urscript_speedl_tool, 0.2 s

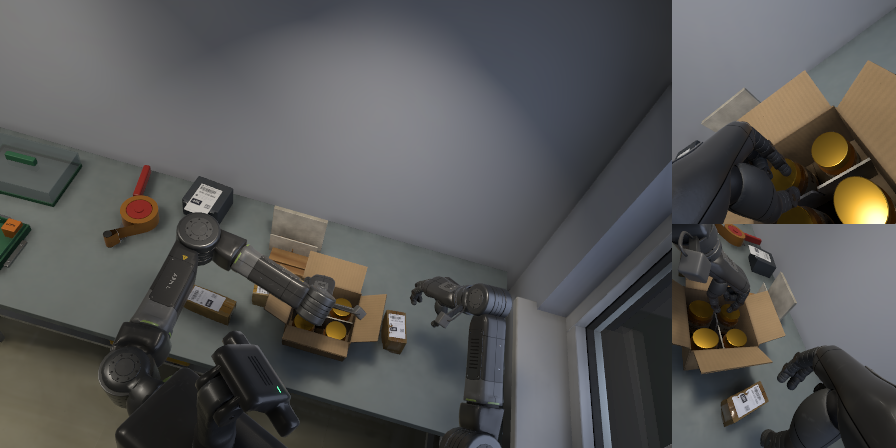R 406 1126 664, 0 100 0, -53 0 85, 55, tips 15 12 125, 24 82 126, 6 82 126, -10 40 66, -21 39 59. L 167 1253 734, 3 100 7, -17 7 -98, 6, tips 15 -32 124, 16 -61 126, 7 -44 74, -10 -40 66, -21 -39 59. Base. Camera 1387, 13 77 62, 99 -16 0

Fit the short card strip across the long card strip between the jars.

speedl(in_tool([0.000, 0.000, 0.000, 0.00, 0.00, 0.00]), a=5) # right
rq_move(108) # right
set_thumb([0.000, 0.000, 0.000]) # right
set_index([0.000, 0.000, 0.000]) # right
set_middle([0.000, 0.000, 0.000]) # right
set_ring([0.000, 0.000, 0.000]) # right
set_little([0.000, 0.000, 0.000]) # right
speedl(in_tool([-0.014, -0.041, -0.202, 0.00, 0.00, 0.00]), a=5) # left
rq_move(239) # left
set_thumb([0.000, 0.000, 0.000]) # left
set_index([0.000, 0.000, 0.000]) # left
set_middle([0.000, 0.000, 0.000]) # left
set_ring([0.000, 0.000, 0.000]) # left
set_little([0.000, 0.000, 0.000]) # left
set_base([0.000, 0.000, 0.00])
